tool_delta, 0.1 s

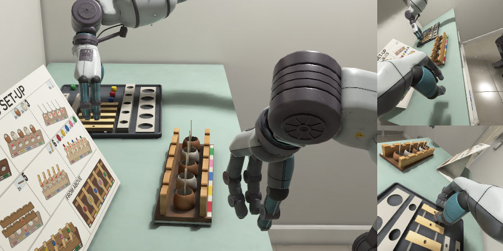R -245 491 1288, 0 100 0, 4 0 -100, 25, tips 21 35 153, 34 81 154, 9 80 154. L 110 417 678, 0 100 0, 40 0 -92, 20, tips 21 -38 153, 30 -78 155, 6 -78 154. Base. Camera 559, 1 38 92, 100 -2 0

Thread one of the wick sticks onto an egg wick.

R500500502t500500500i500499500m500500500 L500500500500500500501t500500500i500500500m500500500 B500500500
